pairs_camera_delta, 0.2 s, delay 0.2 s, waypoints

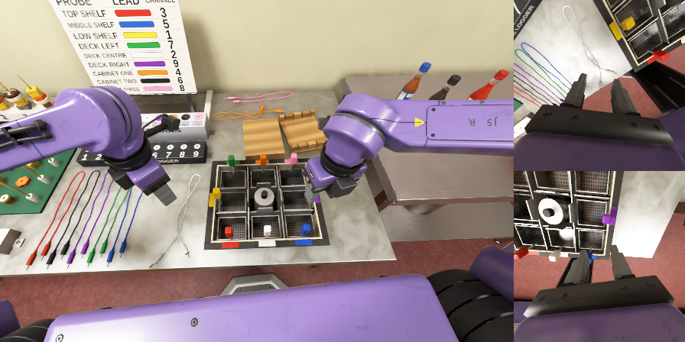R 142 51 466, 0 54 84, 96 -25 16, 41. L -208 42 454, 0 54 84, 70 60 -39, 46. Base. Head -6 57. Camera 622, 0 -54 -84

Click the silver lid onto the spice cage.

done
